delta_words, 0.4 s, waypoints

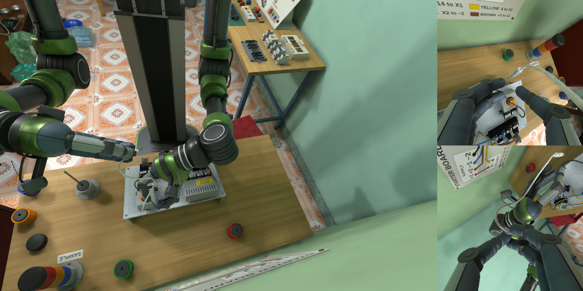R -126 352 180, 85 51 12, -52 76 39, 0, tips 0 -7 145, 12 8 146, -12 0 144. L -95 549 148, -38 81 -44, -93 -34 16, 16, tips 0 17 146, 12 -16 146, -12 -16 146. Base. Camera 801, 12 86 51, 99 -13 0

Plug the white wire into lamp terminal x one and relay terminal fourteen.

R right 0t500513494i500480489m500493497 L right 2 near 6 tipaway 1 cw 9 tipleft 2 close 1t500500500i500500500m500501499 B500500500
